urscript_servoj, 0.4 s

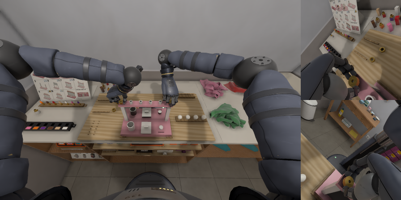R joints 98 17 -105 72 126 -109 -138, 491 -110 1043, 0 0 -100, -97 -23 0, 20, tips 15 29 125, 24 64 126, 7 64 126, -10 41 66, -22 39 59. L joints 110 26 -114 110 82 -102 149, 491 161 1044, 0 0 -100, -36 -93 0, 21, tips 15 -29 124, 24 -65 125, 7 -64 126, -10 -40 65, -22 -39 59. Torso joints 745. Base. Head 0 48. Camera 129 0 1455, 67 0 -74, 0 -100 0
servoj([1.7146, 0.2987, -1.8383, 1.2567, 2.1908, -1.8968, -2.4133]) # right
rq_move(201) # right
set_thumb([0.015, 0.029, 0.125]) # right
set_index([0.024, 0.064, 0.126]) # right
set_middle([0.007, 0.064, 0.126]) # right
set_ring([-0.010, 0.041, 0.066]) # right
set_little([-0.022, 0.039, 0.059]) # right
servoj([1.9127, 0.4491, -1.9926, 1.9196, 1.4391, -1.7761, 2.5967]) # left
rq_move(200) # left
set_thumb([0.015, -0.029, 0.124]) # left
set_index([0.024, -0.065, 0.125]) # left
set_middle([0.007, -0.064, 0.126]) # left
set_ring([-0.010, -0.040, 0.065]) # left
set_little([-0.022, -0.039, 0.059]) # left
set_torso([0.745])
set_base([0.000, 0.000, 0.0000])
set_head([0.0009, 0.8373])

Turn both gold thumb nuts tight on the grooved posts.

servoj([1.7086, 0.3208, -1.8290, 1.2580, 2.2183, -1.8693, -2.3339]) # right
rq_move(248) # right
set_thumb([0.016, 0.041, 0.121]) # right
set_index([0.023, 0.058, 0.124]) # right
set_middle([0.006, 0.058, 0.123]) # right
set_ring([-0.010, 0.041, 0.064]) # right
set_little([-0.021, 0.039, 0.056]) # right
servoj([1.9217, 0.4713, -1.9976, 1.9620, 1.3893, -1.7458, 2.5273]) # left
rq_move(243) # left
set_thumb([0.015, -0.036, 0.122]) # left
set_index([0.023, -0.063, 0.125]) # left
set_middle([0.006, -0.060, 0.124]) # left
set_little([-0.021, -0.039, 0.058]) # left
